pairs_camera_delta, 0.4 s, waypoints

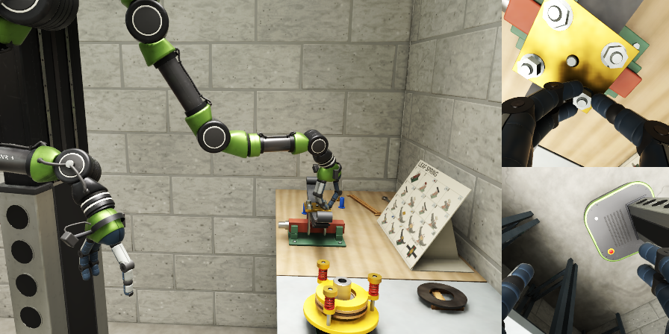R -293 232 831, -1 97 24, -83 -14 54, 103, tips 0 -61 145, 12 59 147, -12 59 147. L 269 132 1427, -4 98 21, 90 -6 43, 10, tips 0 14 144, 12 -11 147, -12 -14 146. Base. Camera 1435, 1 -97 -23

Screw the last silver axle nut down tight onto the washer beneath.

R: position x=+0 y=+0 z=+0 grip=+1 thumb thumb_x=+0 thumb_y=+0 thumb_z=+0 index index_x=+0 index_y=+0 index_z=-1 middle middle_x=+0 middle_y=+0 middle_z=-1 | L: position x=+0 y=-1 z=-2 rotation rx=-0.1 ry=+0.5 rz=-0.2 grip=+18 thumb thumb_x=+0 thumb_y=+7 thumb_z=+1 index index_x=+0 index_y=-14 index_z=-1 middle middle_x=+0 middle_y=-8 middle_z=+0 | base forward=+0 left=+0 turn_left=+0.0
